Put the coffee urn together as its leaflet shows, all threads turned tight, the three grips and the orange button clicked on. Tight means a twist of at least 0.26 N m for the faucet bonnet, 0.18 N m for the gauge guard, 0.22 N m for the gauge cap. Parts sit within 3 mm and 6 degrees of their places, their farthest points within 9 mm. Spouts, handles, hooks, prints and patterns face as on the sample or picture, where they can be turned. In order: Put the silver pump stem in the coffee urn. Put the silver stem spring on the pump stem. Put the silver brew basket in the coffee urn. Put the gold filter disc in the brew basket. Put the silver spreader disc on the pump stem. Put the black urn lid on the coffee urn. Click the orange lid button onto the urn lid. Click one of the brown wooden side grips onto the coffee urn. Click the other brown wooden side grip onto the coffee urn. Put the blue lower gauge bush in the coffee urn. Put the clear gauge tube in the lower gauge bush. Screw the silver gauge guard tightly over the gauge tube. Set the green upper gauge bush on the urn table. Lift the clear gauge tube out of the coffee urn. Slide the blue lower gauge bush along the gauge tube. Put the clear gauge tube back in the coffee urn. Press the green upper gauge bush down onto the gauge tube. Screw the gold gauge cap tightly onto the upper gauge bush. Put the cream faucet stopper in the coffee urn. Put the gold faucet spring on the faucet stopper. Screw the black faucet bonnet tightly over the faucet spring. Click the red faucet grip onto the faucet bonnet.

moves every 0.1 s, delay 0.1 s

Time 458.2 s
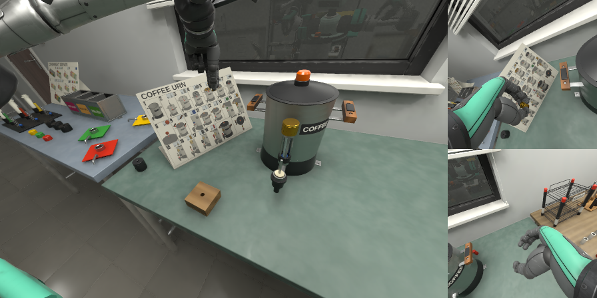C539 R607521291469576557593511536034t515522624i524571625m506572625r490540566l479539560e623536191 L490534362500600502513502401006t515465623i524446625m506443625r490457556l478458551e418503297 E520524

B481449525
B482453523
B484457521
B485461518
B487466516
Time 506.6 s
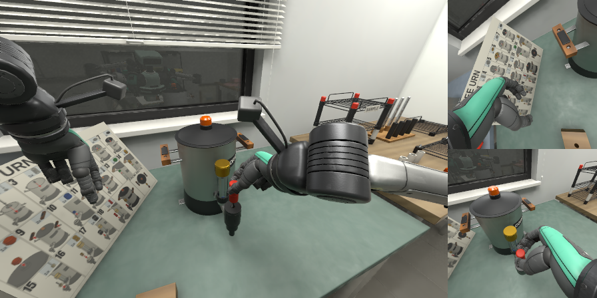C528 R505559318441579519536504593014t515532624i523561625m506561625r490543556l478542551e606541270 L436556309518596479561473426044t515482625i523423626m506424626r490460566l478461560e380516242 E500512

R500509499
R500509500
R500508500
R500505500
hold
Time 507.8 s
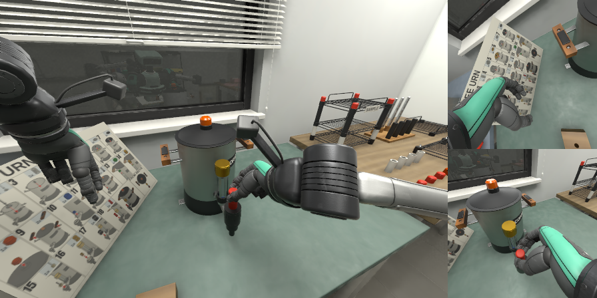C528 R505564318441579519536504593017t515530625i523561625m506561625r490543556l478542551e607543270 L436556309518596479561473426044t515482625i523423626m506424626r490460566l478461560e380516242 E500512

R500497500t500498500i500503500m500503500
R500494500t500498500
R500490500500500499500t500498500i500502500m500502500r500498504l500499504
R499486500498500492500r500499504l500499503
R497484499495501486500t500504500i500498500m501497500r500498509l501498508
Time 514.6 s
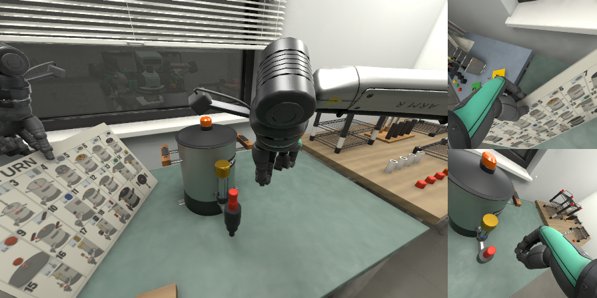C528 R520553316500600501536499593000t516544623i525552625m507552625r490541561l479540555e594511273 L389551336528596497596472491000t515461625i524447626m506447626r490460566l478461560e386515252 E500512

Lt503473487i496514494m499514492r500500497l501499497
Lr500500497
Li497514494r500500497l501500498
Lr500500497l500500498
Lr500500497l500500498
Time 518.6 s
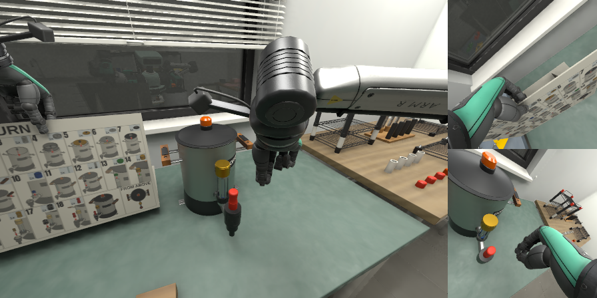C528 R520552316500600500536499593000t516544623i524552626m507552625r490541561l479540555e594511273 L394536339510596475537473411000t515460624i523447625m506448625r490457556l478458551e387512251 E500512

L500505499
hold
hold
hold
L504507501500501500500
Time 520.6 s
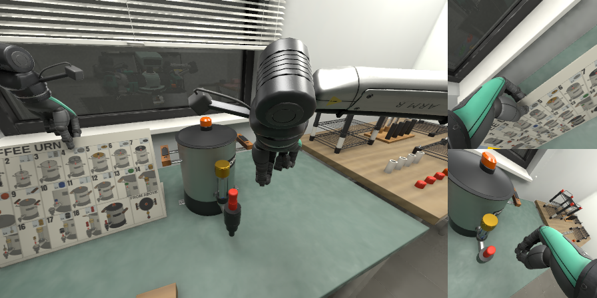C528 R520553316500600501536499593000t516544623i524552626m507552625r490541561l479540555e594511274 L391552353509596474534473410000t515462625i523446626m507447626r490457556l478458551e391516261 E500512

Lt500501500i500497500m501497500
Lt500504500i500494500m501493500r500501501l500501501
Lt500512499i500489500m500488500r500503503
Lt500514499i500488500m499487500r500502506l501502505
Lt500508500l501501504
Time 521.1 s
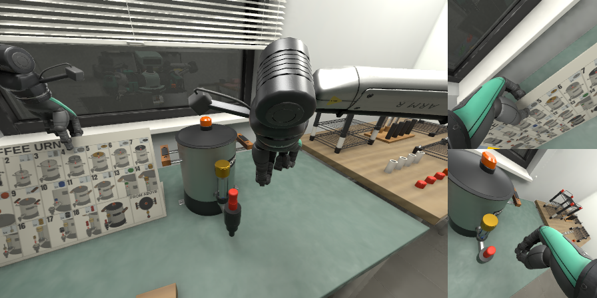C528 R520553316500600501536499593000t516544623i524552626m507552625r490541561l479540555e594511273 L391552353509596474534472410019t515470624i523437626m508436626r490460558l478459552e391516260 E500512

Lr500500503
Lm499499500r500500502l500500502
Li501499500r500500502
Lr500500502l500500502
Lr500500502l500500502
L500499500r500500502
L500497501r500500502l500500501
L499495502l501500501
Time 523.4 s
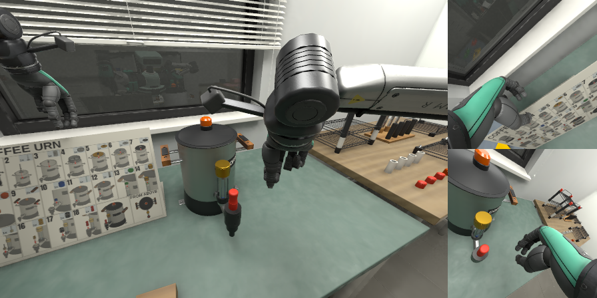C528 R525552315500600501536499593013t516534624i526562627m507561625r490541562l479539557e599512270 L389536355509596474534473410038t515479625i524427626m506427626r490460566l479461559e399511266 E500512

R521495495r500500502 L499492451e464502456
R521496496i499502499m500501499l500501501 L500497448e465510455
R522496496t500499500r500499501l500501501 L500498448e470515459
R521496496 L501497450
R519497496r500499501 L501498452499501499500
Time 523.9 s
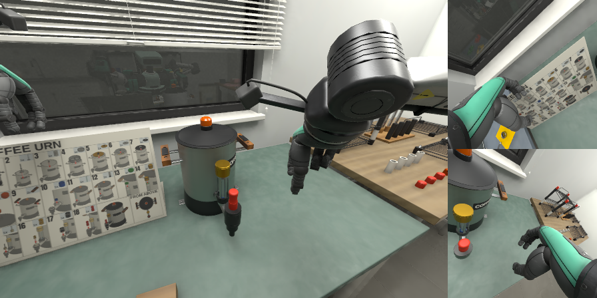C528 R536550313500600501536499593040t515519624i524574625m507574625r490541565l478539559e608515263 L389531332509597475534474410045t515483625i524423626m506423626r490460566l479461559e383513246 E500512

R512498498 L500498461
L499499472e491516487
L500499485
hold
hold
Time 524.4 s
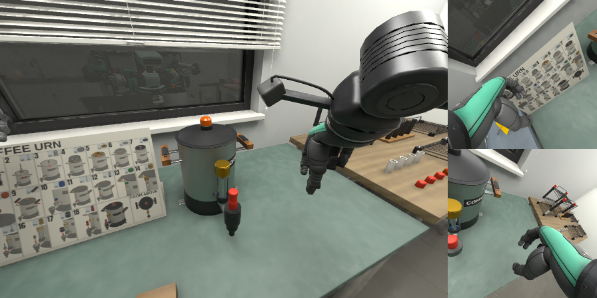C528 R541549312500600501536499593040t515519624i524574625m507574625r490540566l478539559e611516259 L389530315509596475534474410045t515483625i524423626m506423626r490460566l479461559e376521235 E500512

hold
hold
hold
hold
hold
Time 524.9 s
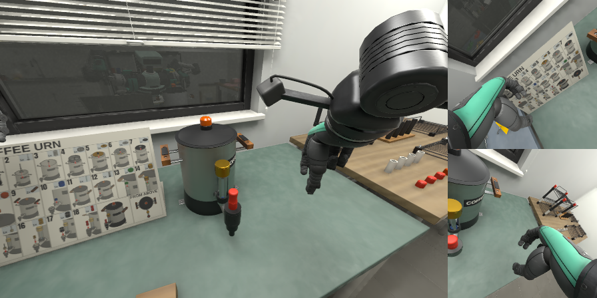C528 R541549312500600501536499593040t515519624i524574625m507574625r490540566l478539559e611516259 L390530315509596475534473410045t515483625i524423626m506423626r490460566l479461559e376521235 E500512

hold
hold
hold
hold
hold
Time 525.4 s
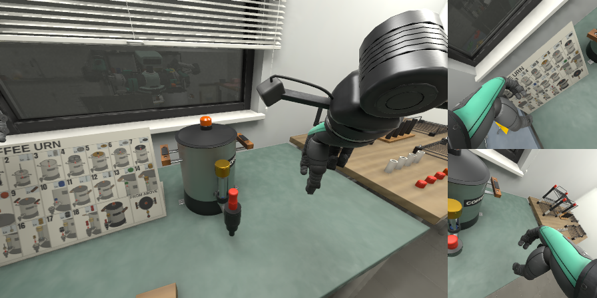C528 R541549312500600501536499593040t515519624i524574625m507574625r490540566l478539559e611516259 L390530315509596475534473410045t515483625i524423626m506423626r490460566l479461559e376521235 E500512

done
